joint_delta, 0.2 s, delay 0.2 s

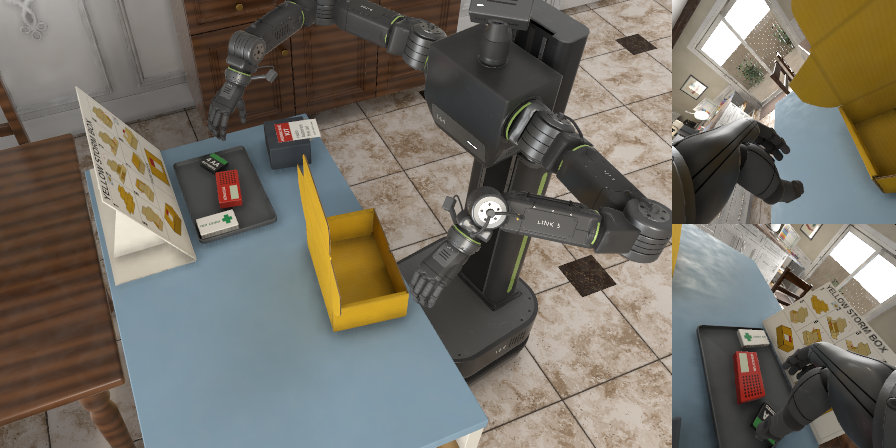R joints 105 72 -102 96 94 -53 1, 557 -352 975, 3 1 -100, 92 39 4, 70, tips 12 -2 105, 17 81 105, 3 81 105, -11 81 102, -24 82 89. L joints 118 82 -105 124 67 -69 52, 486 333 1013, 11 0 -99, -99 -9 -11, 36, tips 12 -15 105, 18 -64 105, 3 -63 105, -10 -64 102, -23 -66 92. Torso joints 649. Base. Camera 1040 877 2046, -36 -56 -74, -84 55 -1

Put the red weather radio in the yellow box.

R502485487530405507657494t500506501i500495501m500498500r500500500l501498501 L500500500499500501499501t500500500i500500500m500501500r500500500l501500500
